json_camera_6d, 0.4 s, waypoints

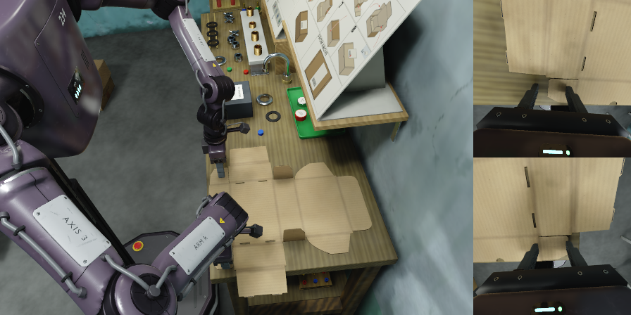R -30 255 953, 7 57 82, 8 81 -58, 55. L -49 28 1141, 9 69 72, 6 72 -70, 55. Base. Camera 916, -8 -63 -77
{"right": {"position": [-0.030, 0.255, 0.953], "rotation": [0.995, -0.103, -0.013, 0.077, 0.814, -0.576], "gripper": 0.055}, "left": {"position": [-0.049, 0.028, 1.141], "rotation": [0.995, -0.099, -0.022, 0.056, 0.716, -0.696], "gripper": 0.055}, "base": [0.000, 0.000, 0.000]}

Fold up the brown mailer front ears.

{"right": {"position": [-0.033, 0.270, 0.952], "rotation": [0.995, -0.103, -0.013, 0.077, 0.814, -0.576], "gripper": 0.055}, "left": {"position": [-0.049, 0.048, 1.137], "rotation": [0.995, -0.100, -0.023, 0.056, 0.716, -0.696], "gripper": 0.055}, "base": [0.000, 0.000, 0.000]}
